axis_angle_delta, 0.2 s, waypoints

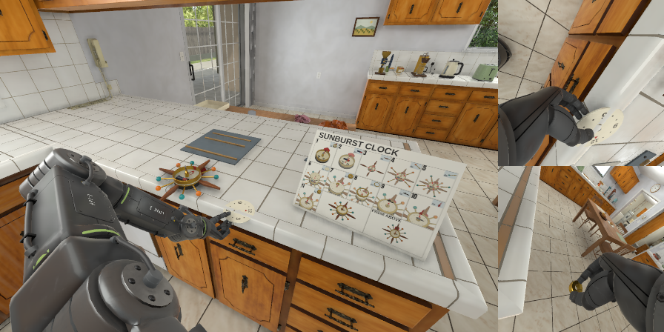R 742 -202 107, 0 0 -100, 95 -32 0, 8, tips 13 26 104, 12 55 106, 5 38 53, -9 36 47, -18 35 42. L 415 512 3, 100 7 -3, 3 0 100, 24, tips 13 -21 105, 20 -57 106, 5 -58 106, -8 -34 56, -17 -33 50. Base. Head 48 33. Camera 114 68 571, 56 62 -54, 74 -67 0

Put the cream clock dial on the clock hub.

right position: 0.0 0.0 0.0; gripper: 0.0; thumb: 0.2 1.6 -0.6; index: 0.3 -1.7 -0.5; middle: 0.0 0.0 0.0; ring: 0.0 -0.1 0.0; little: 0.0 0.0 0.0
left position: 0.3 0.0 0.0; rotation: 0.59 0.81 -0.05 0.5; gripper: 2.4; thumb: 0.0 0.0 0.0; index: 0.0 0.0 0.0; middle: 0.0 0.0 0.0; ring: 0.0 0.1 -0.1; little: 0.0 0.0 0.0
base: 0.0 0.0 0.0
head: -0.1 0.0
